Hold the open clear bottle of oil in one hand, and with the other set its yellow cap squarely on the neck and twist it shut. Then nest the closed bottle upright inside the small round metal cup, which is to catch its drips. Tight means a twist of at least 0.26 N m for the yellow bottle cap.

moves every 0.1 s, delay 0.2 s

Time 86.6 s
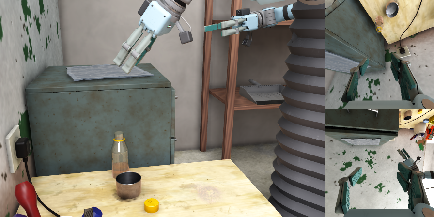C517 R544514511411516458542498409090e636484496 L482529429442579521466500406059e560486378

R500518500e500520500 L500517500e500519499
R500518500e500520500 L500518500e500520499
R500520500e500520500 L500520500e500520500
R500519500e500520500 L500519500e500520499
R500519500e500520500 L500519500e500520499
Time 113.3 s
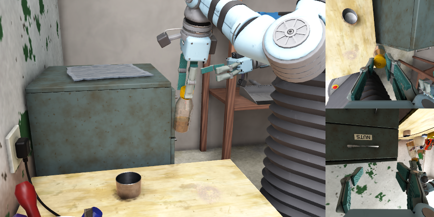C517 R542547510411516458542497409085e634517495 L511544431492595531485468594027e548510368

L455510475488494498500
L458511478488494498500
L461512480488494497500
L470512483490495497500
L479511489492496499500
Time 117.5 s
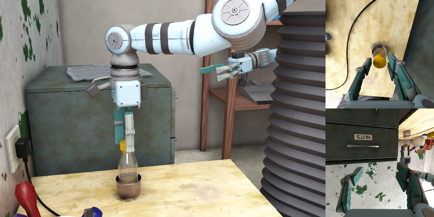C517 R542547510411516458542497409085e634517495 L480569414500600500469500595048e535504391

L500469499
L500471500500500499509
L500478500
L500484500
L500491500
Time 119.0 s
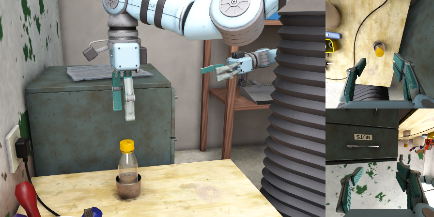C517 R542547510411516458542497409085e634517495 L480551414500600500469500595070e533501387

done
